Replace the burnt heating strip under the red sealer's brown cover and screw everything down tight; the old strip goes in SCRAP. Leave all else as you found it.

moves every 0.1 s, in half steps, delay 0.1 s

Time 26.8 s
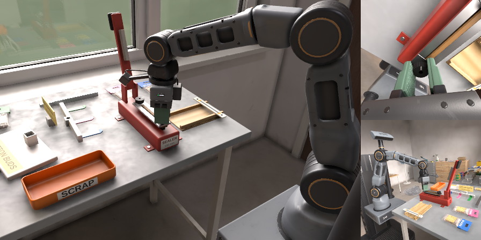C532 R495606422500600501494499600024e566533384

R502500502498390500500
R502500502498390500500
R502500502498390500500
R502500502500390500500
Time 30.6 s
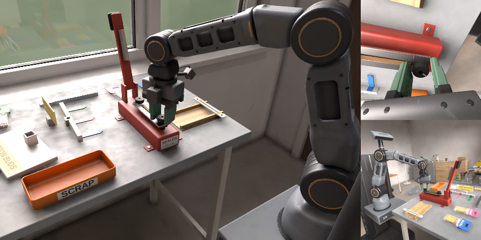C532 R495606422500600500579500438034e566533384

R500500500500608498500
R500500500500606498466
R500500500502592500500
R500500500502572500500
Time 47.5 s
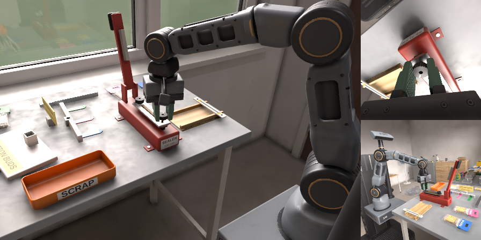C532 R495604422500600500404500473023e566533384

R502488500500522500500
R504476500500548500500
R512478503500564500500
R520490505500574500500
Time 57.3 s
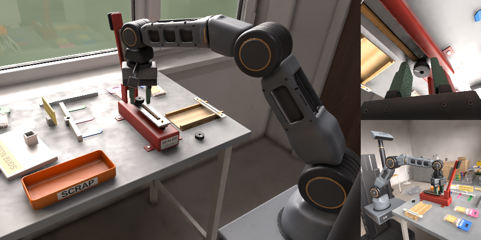C532 R477606447500600500400500495035e546548400

R500500500500610498500
R502500500500610498500
R500500500500610500500
R500498500500610500500
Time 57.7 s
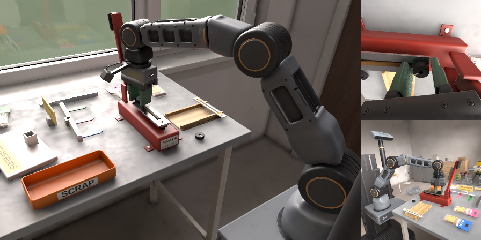C532 R477606447500600500430500571035e546548400

R500498500500608500500
R500500500500610498500
R500500500500610498500
R500500500500610500500
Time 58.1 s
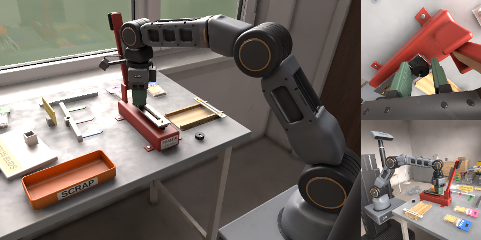C532 R477606447500600500505500600035e546548400

R500500500502610500500
R500500502500610498500
R500500500500610498500
R500500500500610500500
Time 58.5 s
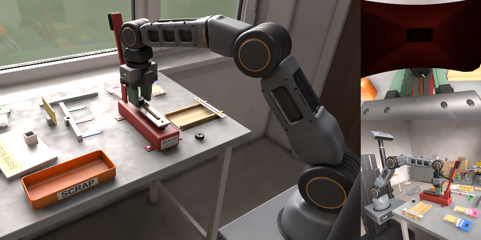C532 R476606447500600500577500563035e546548400

R500498500500608500500
R500498500500608500500
R500500500502610500500
R500500500502610500500
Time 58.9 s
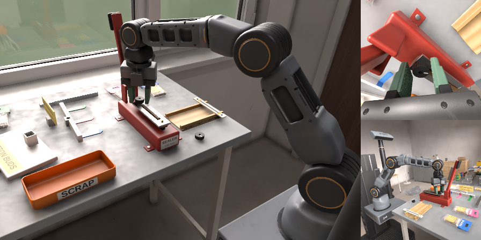C532 R476605447500600500599500486035e546548400

R500500500500610500500
R500500500500610500500
R500500500500610498500
R500500500500608498500
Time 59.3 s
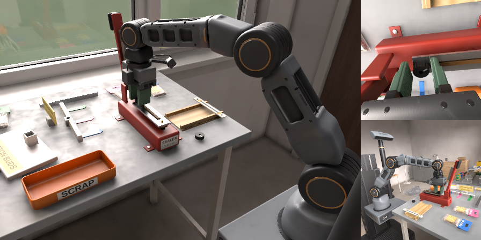C532 R476606447500600500556501417035e546548400

R500500500500606500465
R500498500500592500500
R500498500500572500500
R500500500500540500500
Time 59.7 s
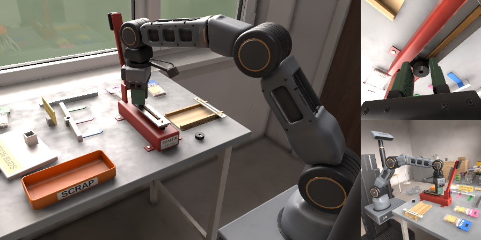C532 R476605447500600500486500401026e546548400

R502500502500514500500
hold
hold
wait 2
R500500500500452500500
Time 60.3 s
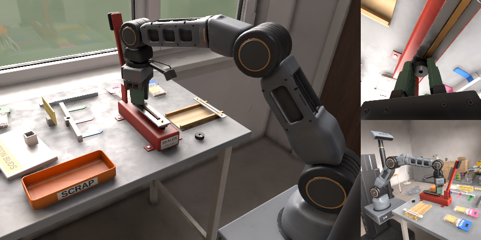C532 R476605447500600500474500404024e546548400

R500500500500406500500
R500500500500390500500
R500500502500390502500
R500500502500392502500
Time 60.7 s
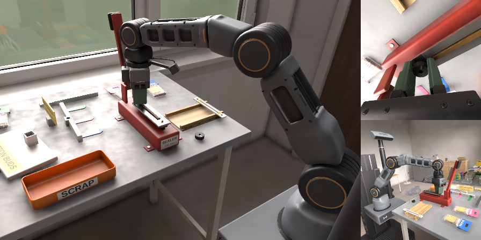C532 R476605447500600500529500404024e545548400

R502500502500390500500
R502500502500390500500
R500500502500390500500
R500500502500390500500
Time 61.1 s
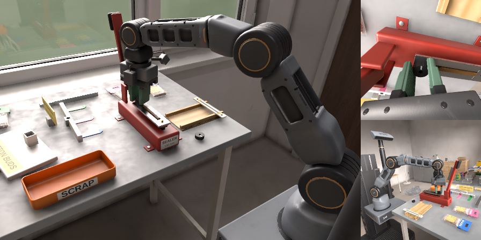C532 R476605447500600500590500457024e546548400

R500500502500390500500
R500500502498390502500
R500500502498390502500
R500500502500392502500
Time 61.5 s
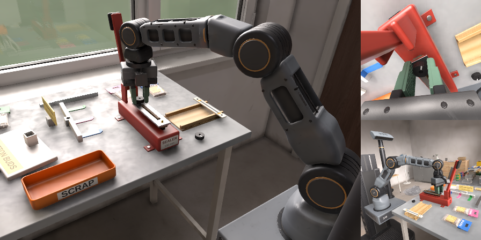C532 R476605447500600500593500538024e545548400

R502500502500392500500
R502500502500390500500
R502500502500390502500
R502500500500390502500
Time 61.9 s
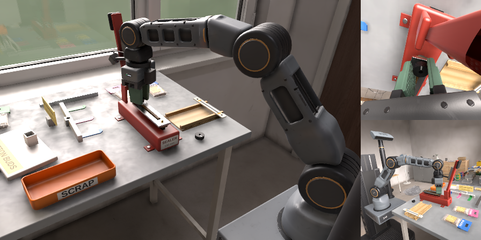C532 R476605447500600500535500594024e545548400

R502500500500390500500
R502500502500392500500
R502500502498392500500
R502500502498390500500
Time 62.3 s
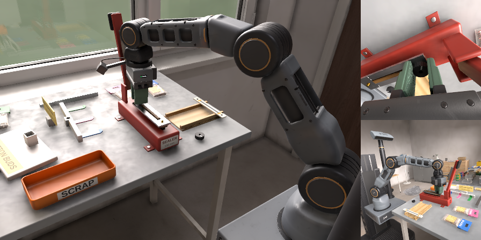C532 R476605447500600501454499589024e546548400

R500500502500390500500
R500500502500390500500
R500500502500392500500
R500500502500408500500
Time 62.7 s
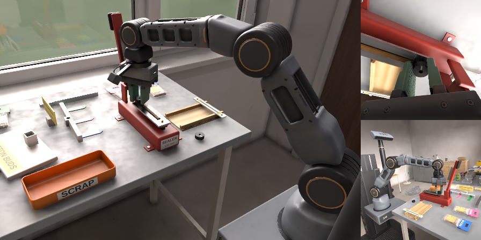C532 R476605447500600500403500526024e546548400

R500500502500430500510
R500500502500460500500
R500500502500486500500
hold
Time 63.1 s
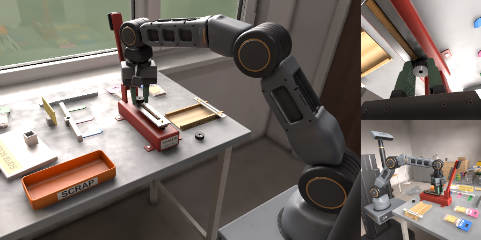C532 R476605447500600500404500473024e545548400

hold
hold
hold
hold
hold
